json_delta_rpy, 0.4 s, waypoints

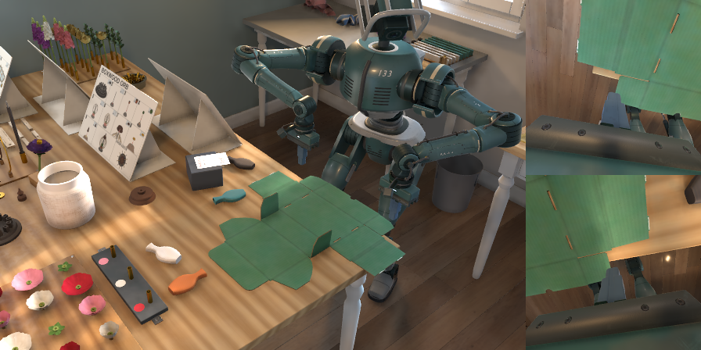R 365 -95 77, 2 1 -100, -21 -98 -1, 0. L 447 294 78, 1 -1 -100, -21 -98 1, 0. Base. Camera 1689 745 1109, -65 -50 -57, -61 79 0

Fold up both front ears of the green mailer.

{"right": {"position": {"x": -5.6, "y": -3.5, "z": -3.5}, "rotation": {"roll": -0.2, "pitch": 1.1, "yaw": -0.1}}, "left": {"position": {"x": -4.0, "y": 3.8, "z": -3.6}, "rotation": {"roll": 0.6, "pitch": 0.6, "yaw": -0.2}}, "base": {"forward": 0.1, "left": 0.1, "turn_left": 0.0}}
